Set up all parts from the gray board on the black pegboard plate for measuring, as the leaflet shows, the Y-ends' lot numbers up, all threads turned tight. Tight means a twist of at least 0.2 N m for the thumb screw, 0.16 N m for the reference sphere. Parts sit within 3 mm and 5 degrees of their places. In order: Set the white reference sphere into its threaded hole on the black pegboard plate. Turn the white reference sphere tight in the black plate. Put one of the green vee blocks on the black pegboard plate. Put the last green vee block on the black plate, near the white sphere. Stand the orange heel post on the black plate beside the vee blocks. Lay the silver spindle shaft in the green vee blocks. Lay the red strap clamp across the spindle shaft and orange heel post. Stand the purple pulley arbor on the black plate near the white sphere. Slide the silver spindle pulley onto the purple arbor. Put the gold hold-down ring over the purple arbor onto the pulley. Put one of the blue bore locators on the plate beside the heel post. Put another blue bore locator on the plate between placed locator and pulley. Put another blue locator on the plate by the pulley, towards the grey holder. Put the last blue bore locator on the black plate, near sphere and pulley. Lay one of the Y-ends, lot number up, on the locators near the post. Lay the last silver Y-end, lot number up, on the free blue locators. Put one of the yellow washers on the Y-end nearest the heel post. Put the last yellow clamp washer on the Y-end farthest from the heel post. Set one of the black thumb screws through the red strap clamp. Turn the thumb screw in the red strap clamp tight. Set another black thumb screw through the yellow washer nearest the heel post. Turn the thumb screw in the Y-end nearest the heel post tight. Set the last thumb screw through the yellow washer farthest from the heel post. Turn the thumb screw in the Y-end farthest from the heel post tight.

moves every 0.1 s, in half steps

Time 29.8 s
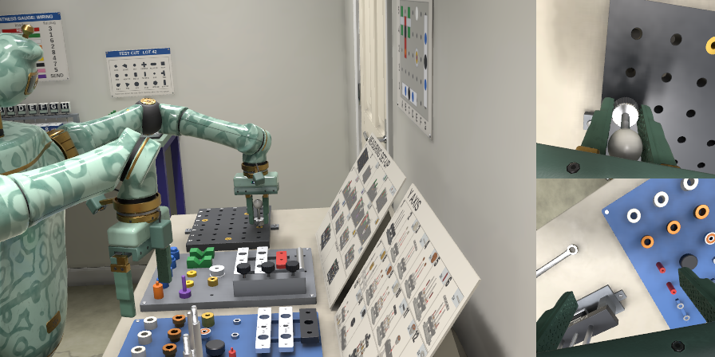C516 R442612487500600500532500595110e392564435 L483648666501600500401501512027e414576684

hold
L497498501
L498500499
L500502500
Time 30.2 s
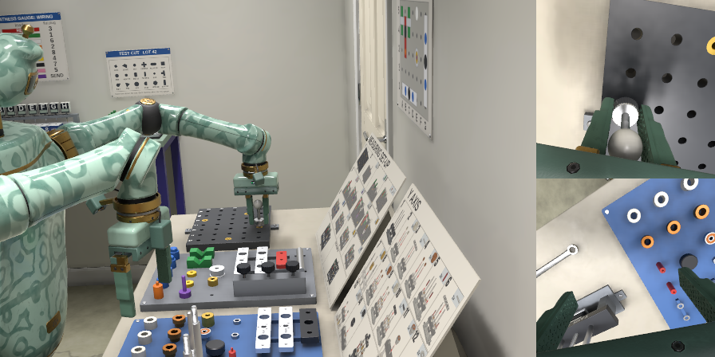C516 R442612487500600500532500595110e392564435 L483648666501600500401501512027e414576684

L497504501
L498504499
hold
hold
hold
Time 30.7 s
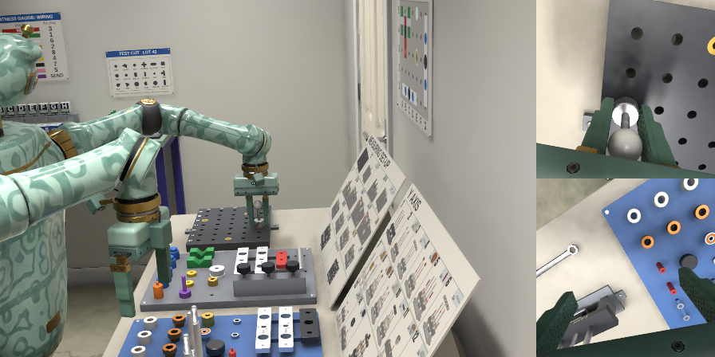C516 R442612487500600500532500595110e392564435 L483648666501600500401501512027e414576684

L497504501500544500500
L497504501500588500500
L499504502502606501500
L500504500502606501500
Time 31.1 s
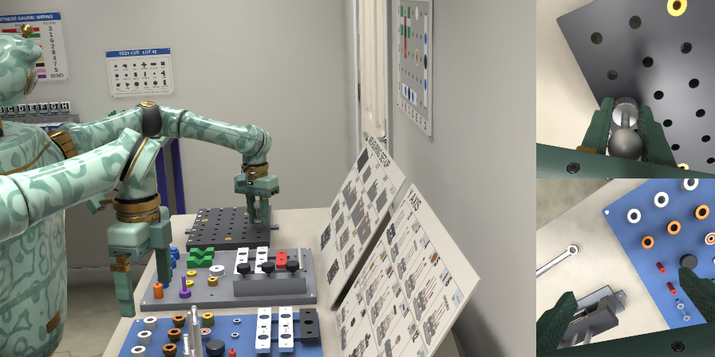C516 R442612487500600500532500595110e392564435 L483648666501600500419501558027e414578684

L500504500500606500500e497504501
L500504500500608500500
L500504500502608501500
L500504500502608501500
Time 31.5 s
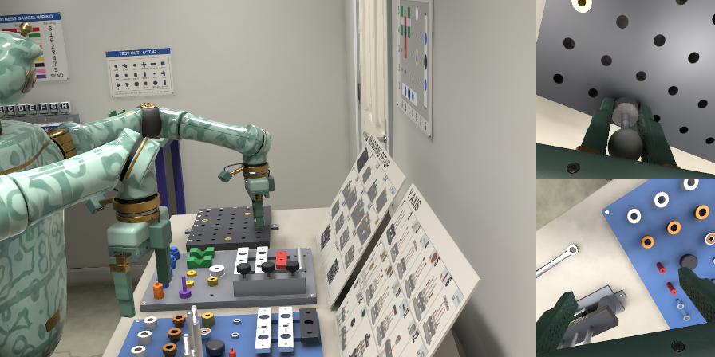C516 R442612487500600500532500595110e392563435 L483648666501600500483500599027e414579684

L500504500500608500500
L500502500500606500500e500504500
L499502497500606500500
L499502497500606500500
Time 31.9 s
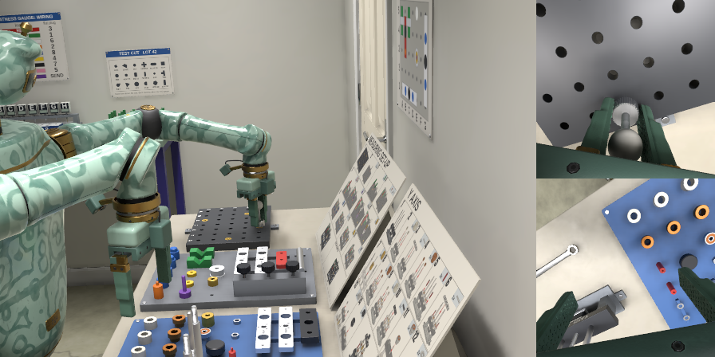C516 R442612487500600500532500595110e392563435 L483648666501600500557500582027e414581684

L499502497500608500500
L499502497501608498500
L499502497501608498500
L499502497500608500500e500502500
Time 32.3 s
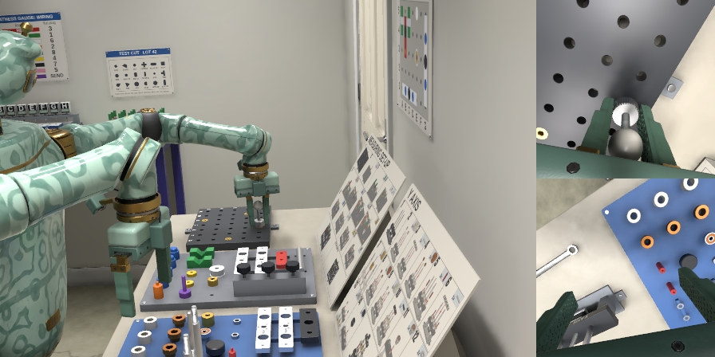C516 R442612487500600500532500595110e392563435 L483648666501600500598499518027e413583685

L499502497500608500500
L499502497500608500500
L499502497500606500500
L498502496500608500500
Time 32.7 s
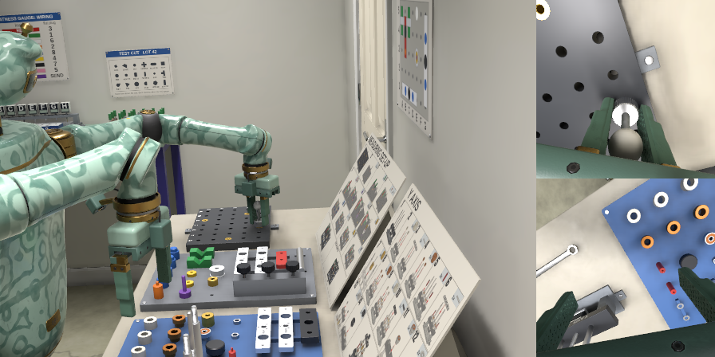C516 R442612487500600500532500595110e392563435 L483648666501600500583500444027e413584685

L498502496500608500500e500502500
L498502496500608500500
L498502496501606498500
L497502498500608500500
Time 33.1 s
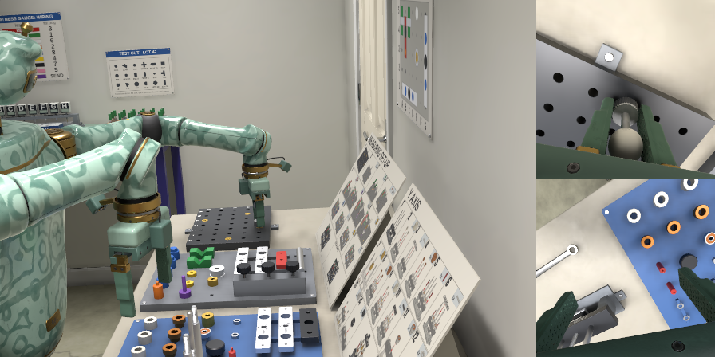C516 R442612487500600500532500595110e392563435 L483648666501600500509500400027e413585685

L497502498502608501500
L497502498502600501500
L497502498500564500500
L497502498500524500510
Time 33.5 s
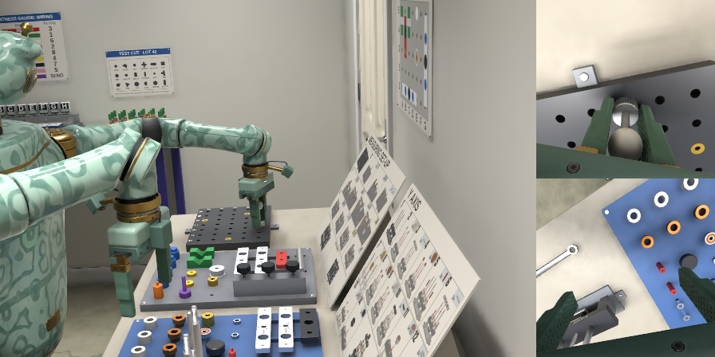C516 R442612487500600500532500595110e392563435 L483648666501600500454501411027e413586685

hold
hold
hold
L500500500500492500500
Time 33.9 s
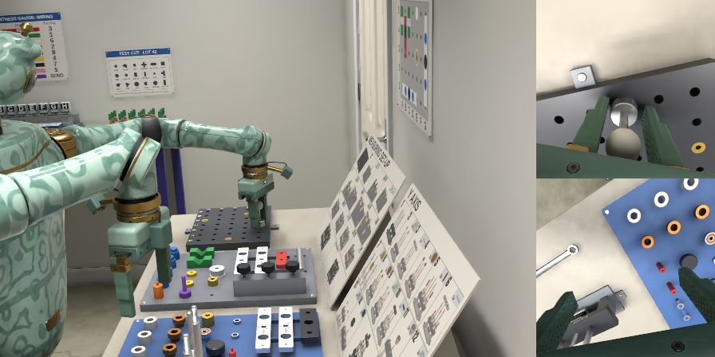C516 R442612487500600500532500595110e392563435 L483649666501600500454501411037e413586685

L500500500500454500500e503490499
L500498500500414500500
L500498500500392500500
L497498501500388500500
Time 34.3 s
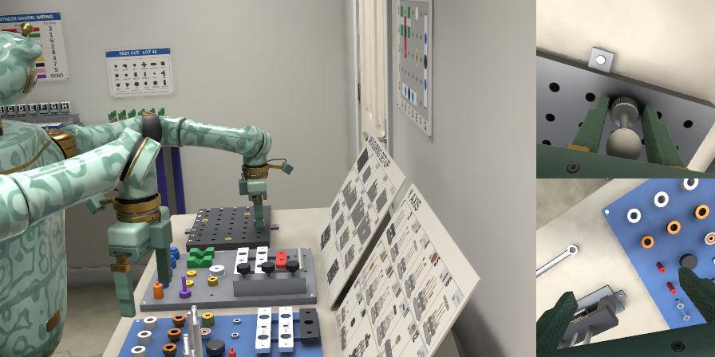C516 R442612487500600500532500595110e392563435 L483649666501600501514501401037e413585685

L497498501498388499500
L500498500498388499500
L500500500500388500500e504490498
L500500500500388500500
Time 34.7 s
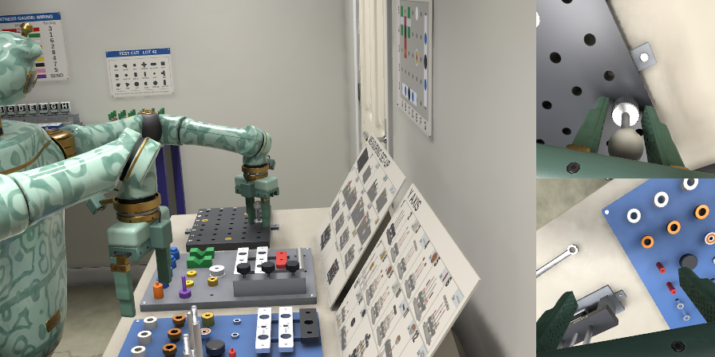C516 R442612487500600500532500595110e392563435 L483649666501600500576500435037e413584685

L498498499500388500500
L498500499500388500500
L500500500500388500500
L500498500498388499500e500492500
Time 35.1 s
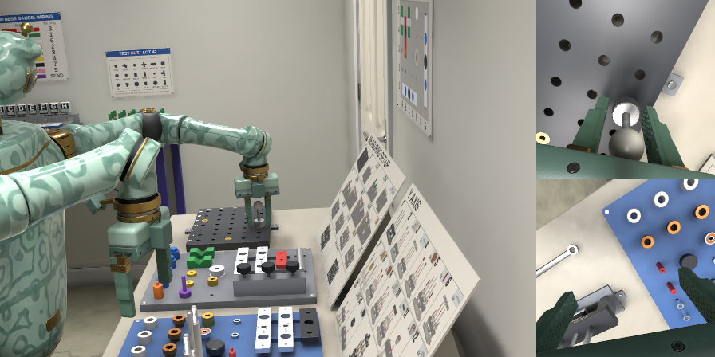C516 R442612487500600500532500595110e392563435 L483649666501600501598499522037e414583685

L498498499498388499500
L497498501500388500500
L499498502500388500500
L500500500500388500500e501488498
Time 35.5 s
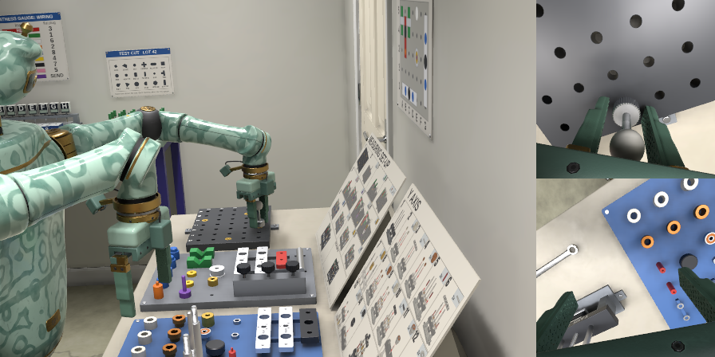C516 R442612487500600500532500595110e392563435 L483649666501600501550499587037e414581685

L500500500498388499500
L500498500498388499500
L497498501497388501500
L497498501499388502500
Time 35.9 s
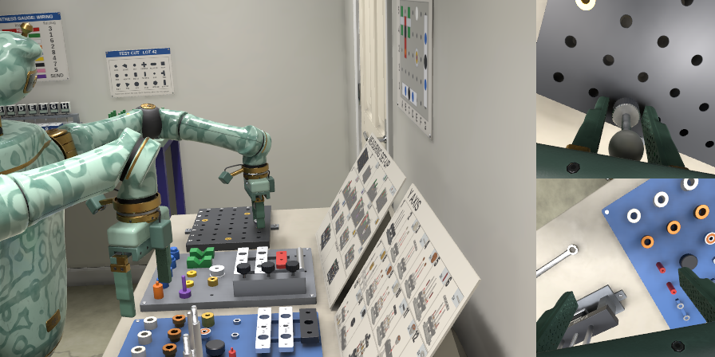C516 R442612487500600500532500595110e392563435 L483649666501600500470500595037e414580684

L500498500500388500500e501490498
L500500500500388500500
L498500499500388500500
L498500499500388500500e498488499
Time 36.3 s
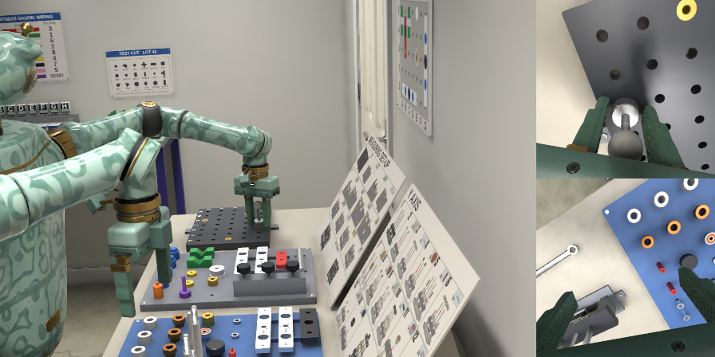C516 R442612487500600500532500595110e392563435 L483649666500600501414500552037e414578684

L500498500500388500500
L500498500498396499500
L498498499498434499500
L497498501500476500500
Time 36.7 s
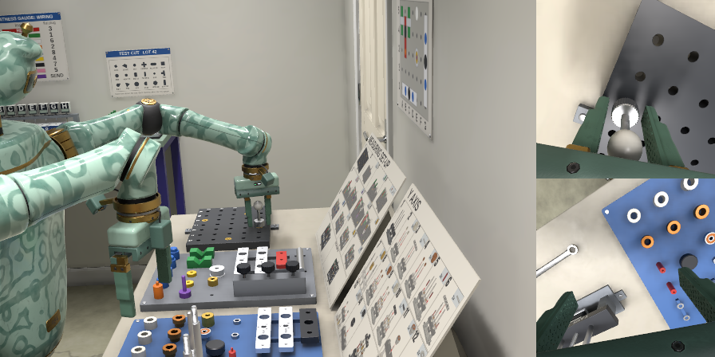C516 R442612487500600500532500595110e392563435 L483649666501600500401501484037e414576684

hold
hold
L500500500
L501500503500500500463
hold
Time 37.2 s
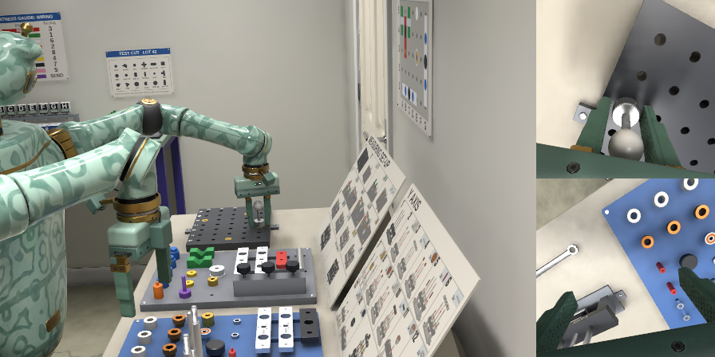C516 R442612487500600500532500595110e392563435 L483649666500600500401501484027e415576683

L500498500
hold
L500498500501508498500
L500498500501546498500
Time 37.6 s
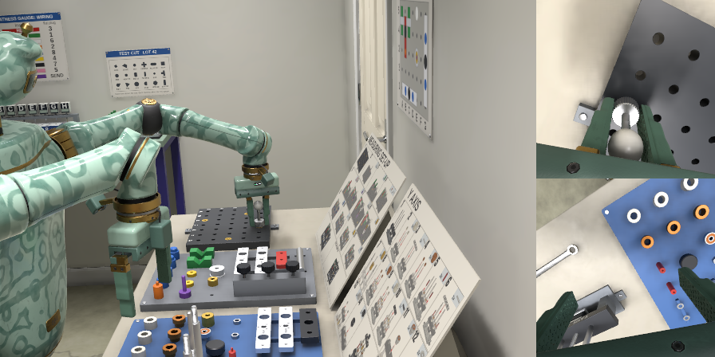C516 R442612487500600500532500595110e392563435 L483649666501600500401501486027e414576684

L500498500500586500500
L500498500500608500500e500502500
L500498500500612500500
L500498500500612500500
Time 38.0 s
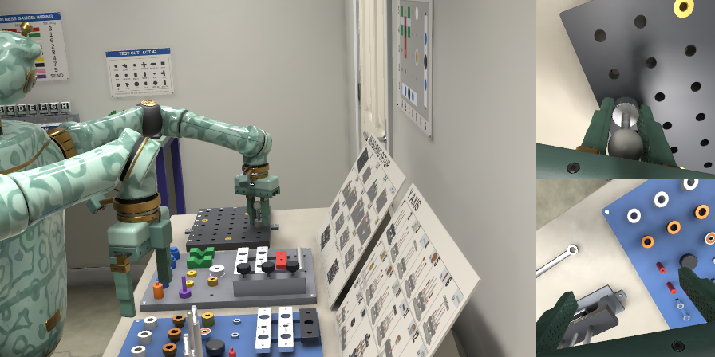C516 R442612487500600500532500595110e392563435 L483649666501600500422500563027e414577684

L500498500501612498500
L500498500501612498500
L500498500500612500500
L500498500500612500500e500502500
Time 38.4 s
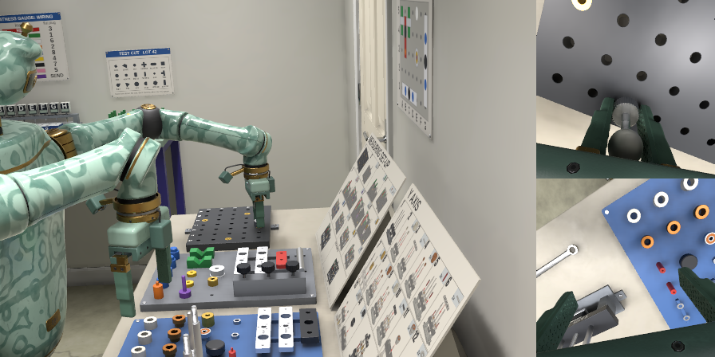C516 R442612487500600500532500595110e392563435 L483649666501600500493500600027e414580684

L500498500501612498500
L500498500501612498500
L500498500501612498500
L500498500501612498500
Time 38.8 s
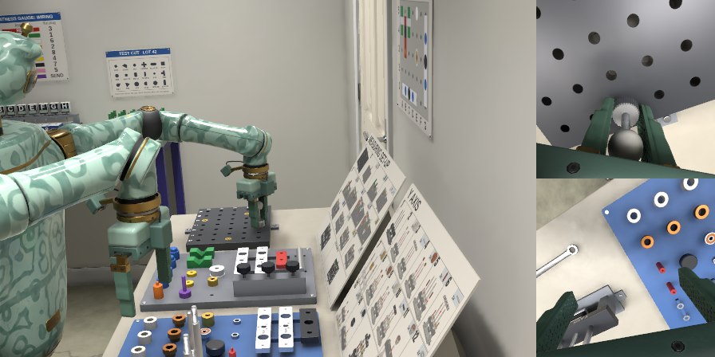C516 R442612487500600500532500595110e392563435 L483649666501600500560500580027e414581684

L500498500501612498500
L500498500501612498500e500502500
L500498500501614498500
L500498500501612498500
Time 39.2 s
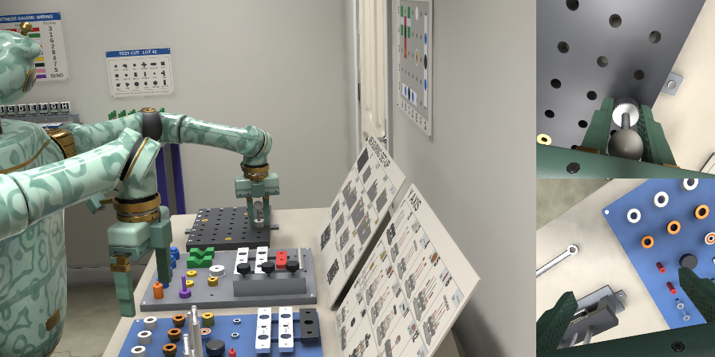C516 R442612487500600500532500595110e392563435 L483649666500600500600500499027e414582684

L500498500501612498500
L500498500501612498500
L500498500501614498500
L500498500501612498500e496500502
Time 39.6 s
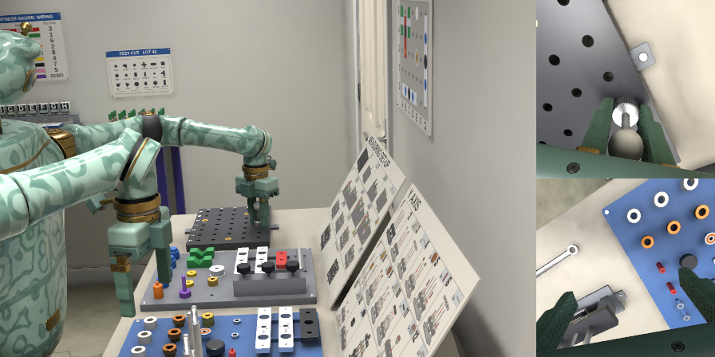C516 R442612487500600500532500595110e392563435 L483649666500600500567500426027e413585685

L500498500501612498500
L500498500501612498500
L500498500500612500500
L500498500500612500500
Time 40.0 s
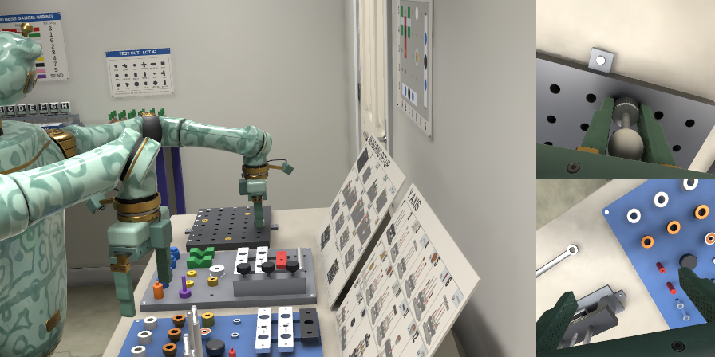C516 R442612487500600500532500595110e392563435 L483649666500600501502501400027e413585685

L500498500500606500500
L500496500500568500500
L500496500500524500510
hold
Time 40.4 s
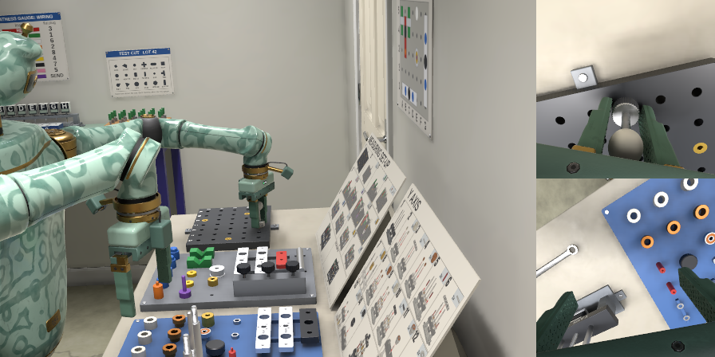C516 R442612487500600500532500595110e392563435 L483649666501600500453501412037e413587685

hold
L498500499500500500500
L498500499500492500500
L500500500500454500500e497490501
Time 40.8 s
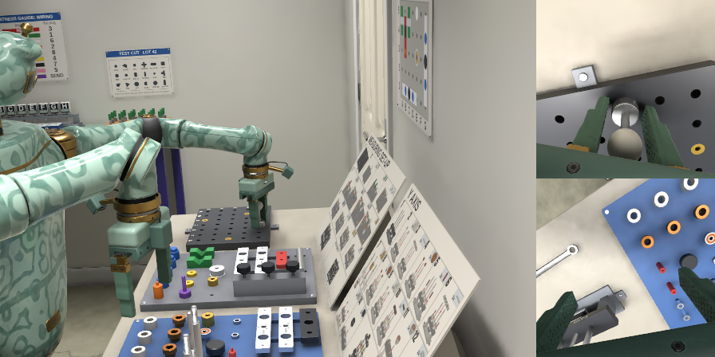C516 R442612487500600500532500595110e392563435 L483649666501600500459501409037e413587685

L500500500500414500500
L500498500500392500500
L497500501500388500500
L498498499498388499500
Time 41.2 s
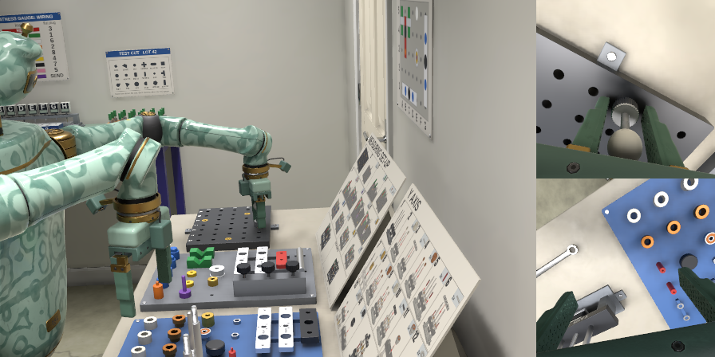C516 R442612487500600500532500595110e392563435 L483649666501600500534500406037e413585685

L498498499500388500500
L500498500500388500500e504488498
L500500500500388500500
L499498502500388500500
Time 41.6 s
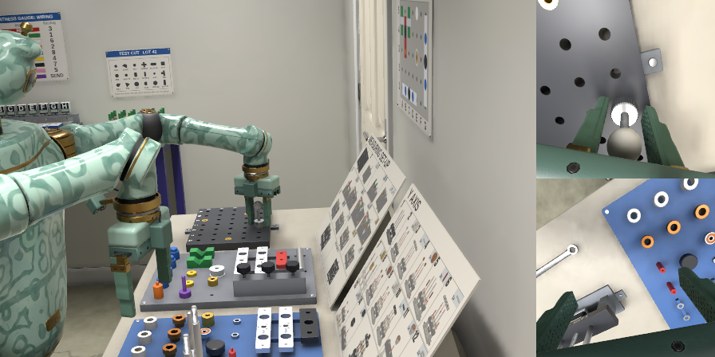C516 R442612487500600500532500595110e392563435 L483649666501600500592500461037e414583684

L497500501500388500500
L500500500500388500500
L500498500500388500500
L498498499500388500500e497488501
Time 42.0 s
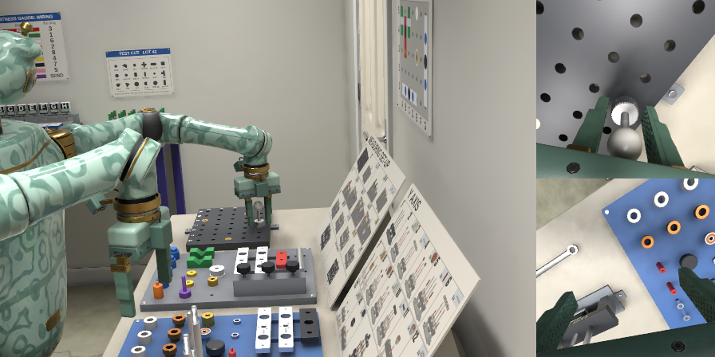C516 R442612487500600500532500595110e392563435 L483649666501600500595499532037e414583684

L497498501500388500500
L500498500500388500500
L500498500498388499500
L498500499498388499500
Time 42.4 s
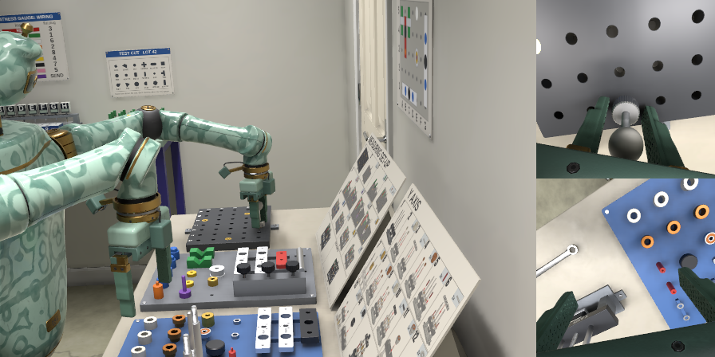C516 R442612487500600500532500595110e392563435 L483649666501600500541499591037e414581684

L497500501500388500500e501488498
L500498500500388500500
L500498500500388500500
L497500501498388499500
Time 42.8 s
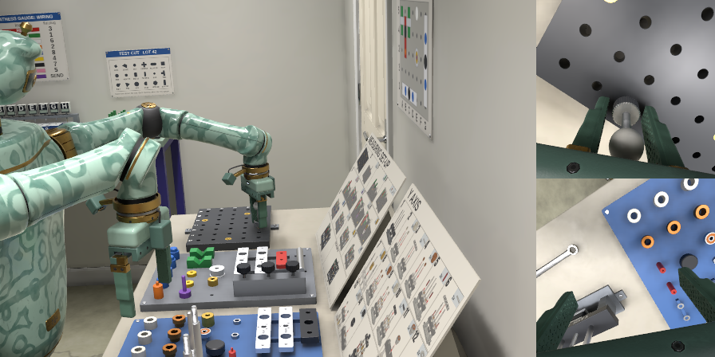C516 R442612487500600500532500595110e392563435 L483649666501600501452500588037e414579684

L500500500498388499500
L500498500500388500500
L498498499500388500500e501486498
L498498499500388500500
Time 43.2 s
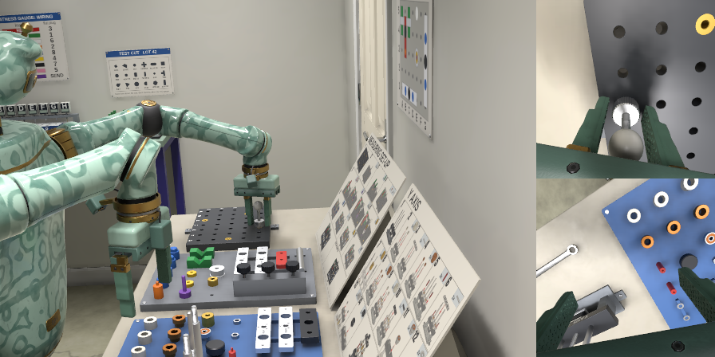C516 R442612487500600500532500595110e392563435 L483649666501600501403501524037e414577684

L500498500498394499500
L500498500498434499500
L497498501500476500500
hold
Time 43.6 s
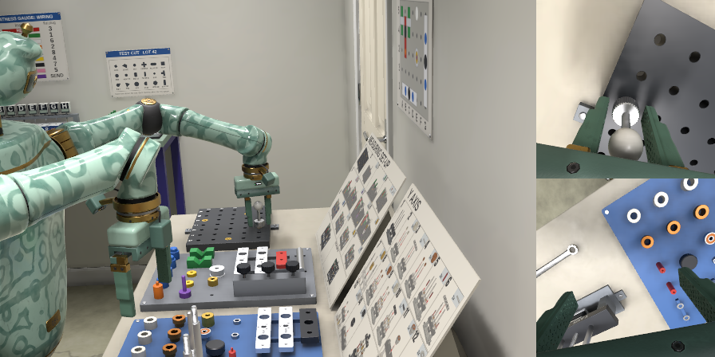C516 R442612487500600500532500595110e392563435 L483649666501600500401501484037e415576684

L500500500500500500500
hold
hold
hold
L497500501500500500463
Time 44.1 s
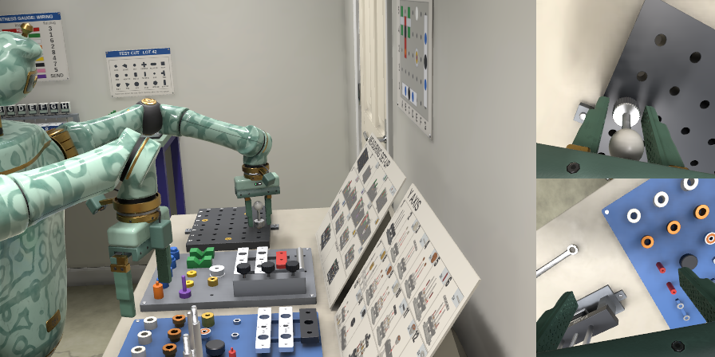C516 R442612487500600500532500595110e392563435 L483649666501600500401501484036e415576683

hold
L500500500
hold
L500500500500508500500
L500500500500546500500
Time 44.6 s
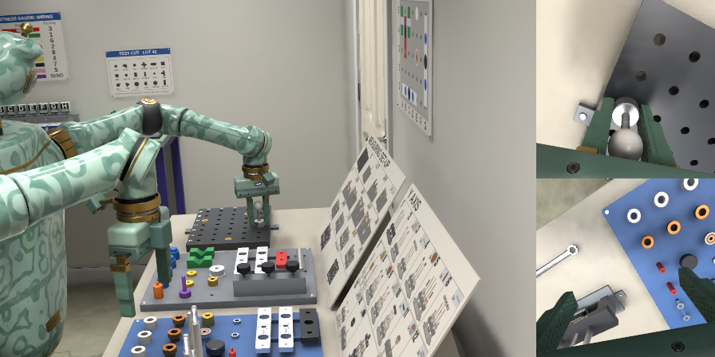C516 R442612487500600500532500595110e392563435 L483649666501600500401501486027e415576683

L500500500500588500500
L500500500500608500500e500504500
L500500500501610498500
L500500500501612498500
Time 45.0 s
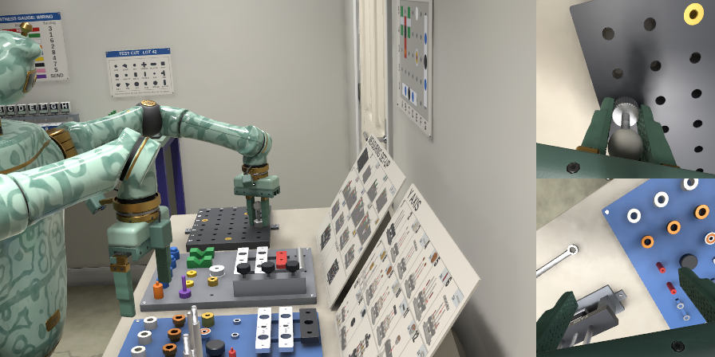C516 R442612487500600500532500595110e392563435 L483649666501600500416501554027e414578684

L500500500500612500500
L500500500500612500500
L500500500501612498500
L500500500501612498500e499504502
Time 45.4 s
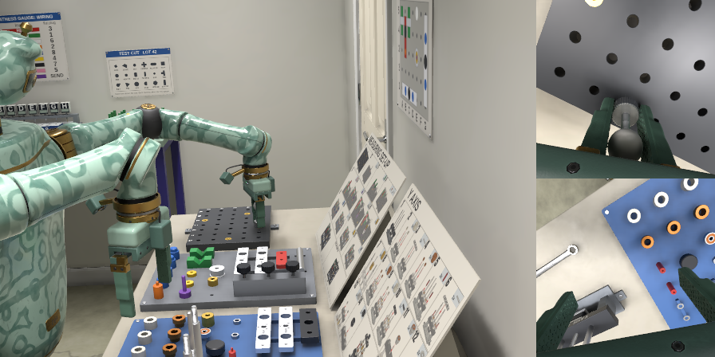C516 R442612487500600500532500595110e392563435 L483649666501600500483500599027e414580684

L500500500502612501500
L500500500502612501500
L500500500501612498500
L500500500501614498500
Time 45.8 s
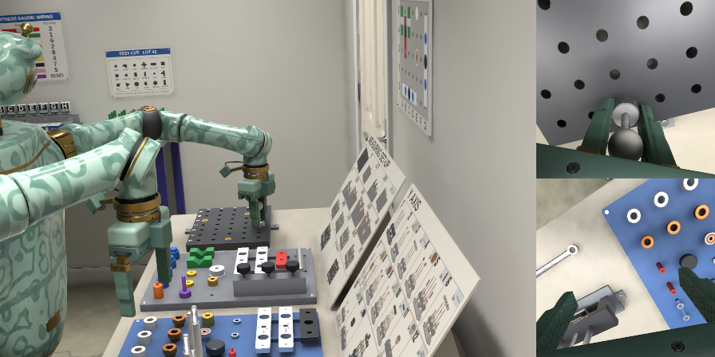C516 R442612487500600500532500595110e392563435 L483649666500600500561500580027e414581684

L500500500501612498500e500502500
L500500500501612498500
L500500500501612498500
L500500500501612498500
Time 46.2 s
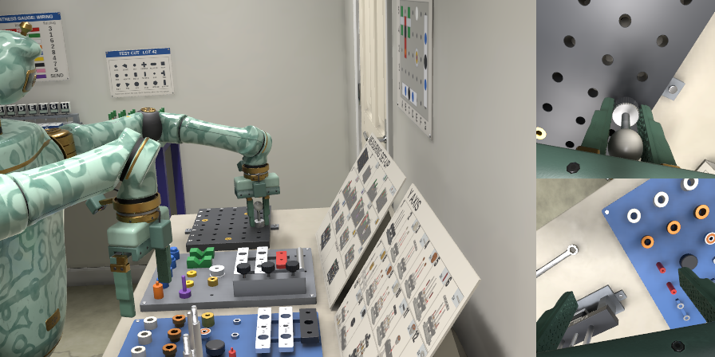C516 R442612487500600500532500595110e392563435 L483649666500600500600500510027e414583684

L500500500501612498500
L500500500501612498500
L500500500501612498500e503502499
L500500500501612498500
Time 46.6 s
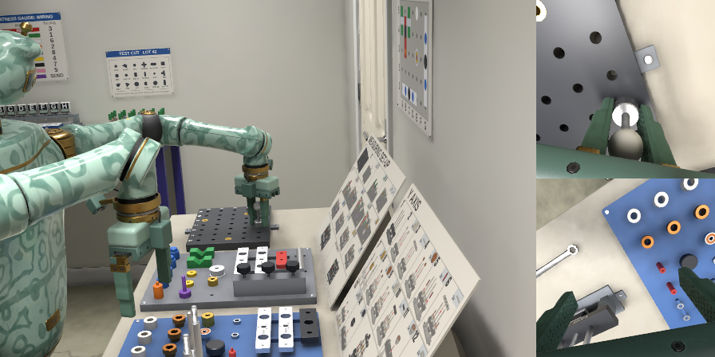C516 R442612487500600500532500595110e392563435 L483649666500600500575500433027e413584684

L500498500500612500500
L500498500500612500500
L500498500500612500500
L500498500500612500500
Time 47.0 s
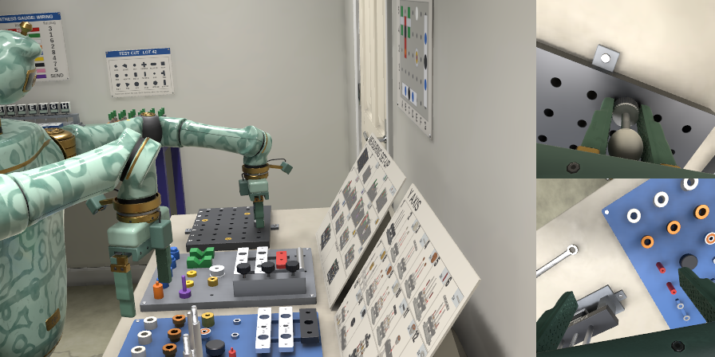C516 R442612487500600500532500595110e392563435 L483649666500600500502500400027e413586685

L500498500500606500500e500500500
L500498500500566500500
L500498500500526500510
hold
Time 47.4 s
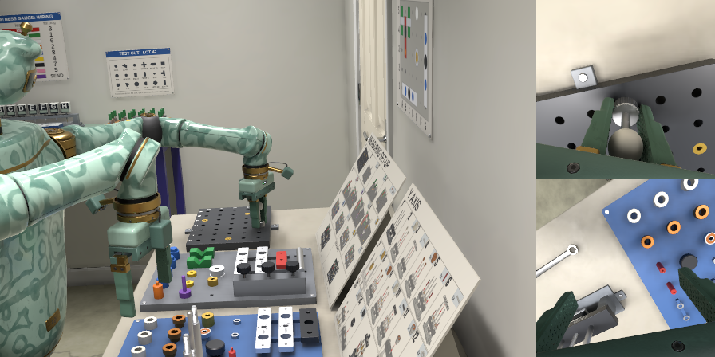C516 R442612487500600500532500595110e392563435 L483649666500600500453501412028e413586685

hold
hold
L498500499500492500500
L498500499500454500500
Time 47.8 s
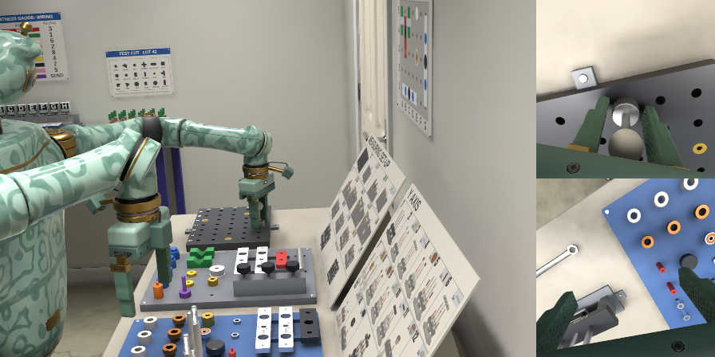C516 R442612487500600500532500595110e392563435 L483649666500600500454501411037e413586685

L500500500500412500500
L500498500500390500500
L500498500500388500500
L497498501501388498500
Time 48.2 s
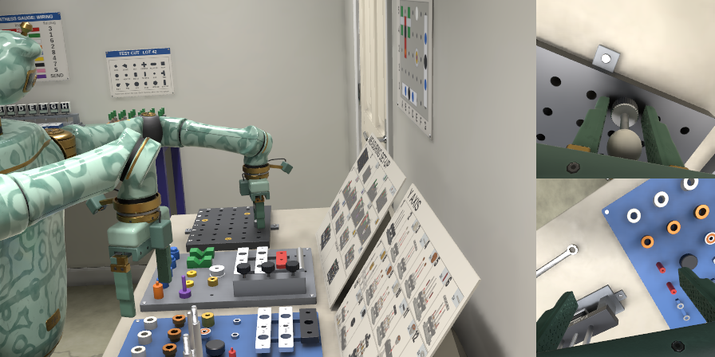C516 R442612487500600500532500595110e392563435 L483649666500600500525500403037e414585684

L497500501501388498500e499488502
L498500499498388499500
L500498500498388499500
L500498500500388500500
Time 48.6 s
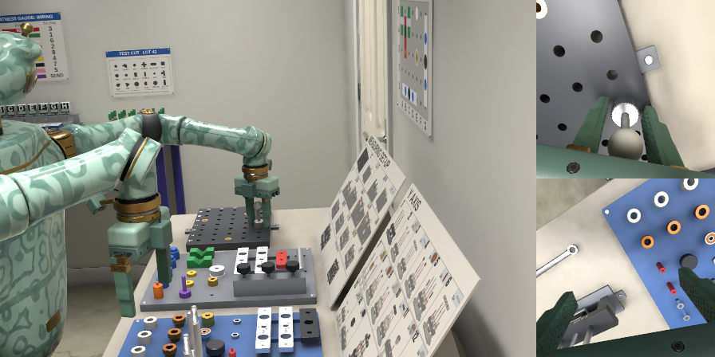C516 R442612487500600500532500595110e392563435 L483649666501600500588499452037e413584685

L500498500500388500500
L498500499499388502500
L498500499497388501500e504488498
L500498500500388500500
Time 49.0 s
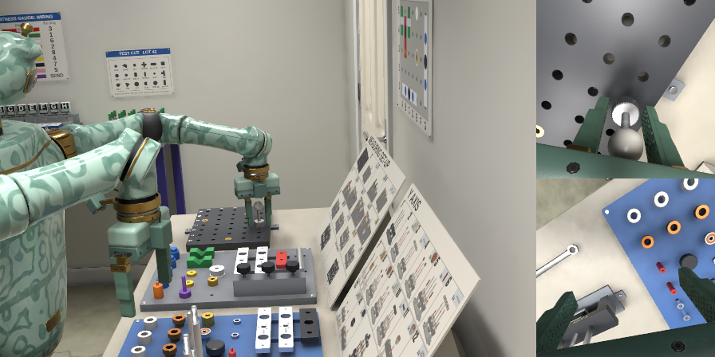C516 R442612487500600500532500595110e392563435 L483649666501600500595499532037e414582684

L499496502500388500500
L497500501500388500500
L499500502500388500500
L500498500500388500500
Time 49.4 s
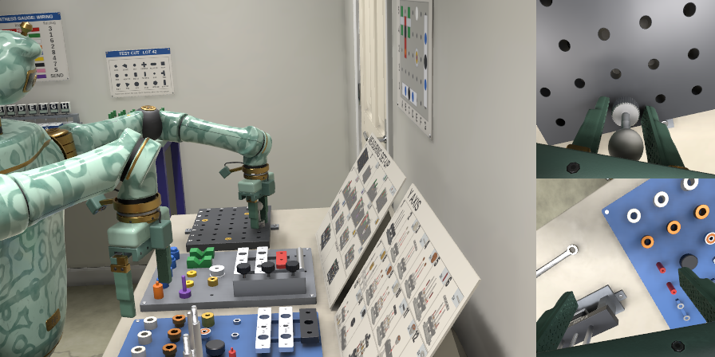C516 R442612487500600500532500595110e392563435 L483649666501600501540499591037e414581684

L498498499500388500500
L498498499498388499500e500488500
L500500500498388499500
L500498500500388500500
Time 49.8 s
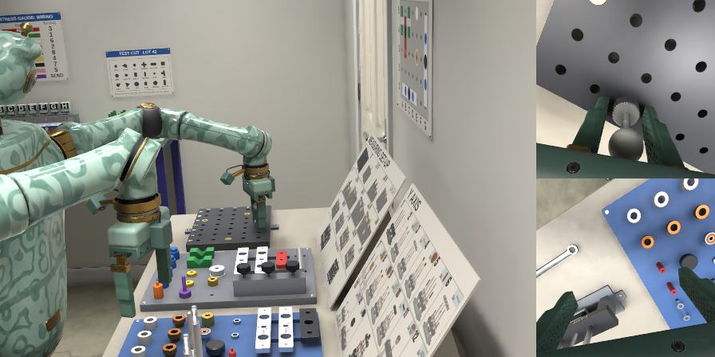C516 R442612487500600500532500595110e392563435 L483649666501600500460500592037e414579684

L497498501500388500500
L497498501500388500500
L500500500498388499500e501488498
L500500500498388499500
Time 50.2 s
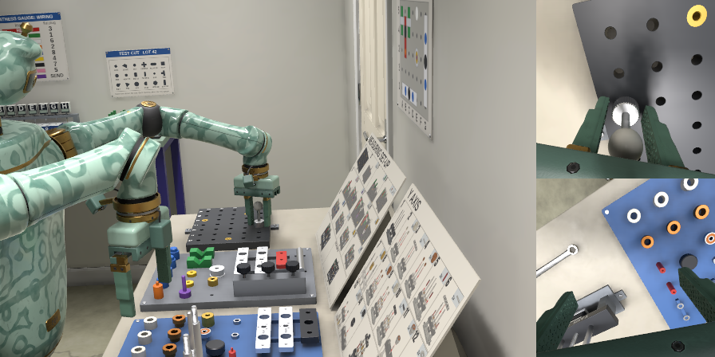C516 R442612487500600500532500595110e392563435 L483649666501600500406501533037e414577684

L500498500500396500500
L498498499500434500500
L498498499500476500500
L497500501500496500500
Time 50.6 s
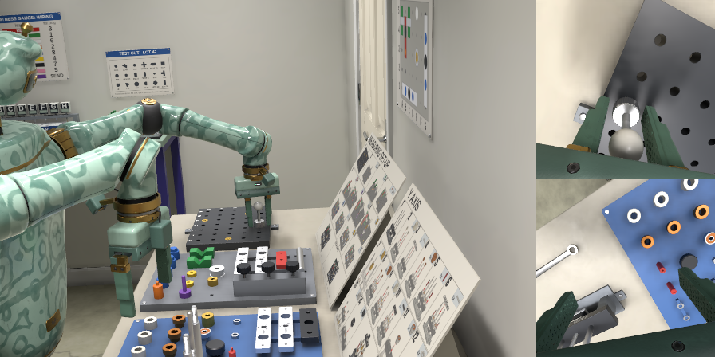C516 R442612487500600500532500595110e392563435 L483649666501600500401501484037e415576683

hold
L500500500500500500463
L500498500
hold
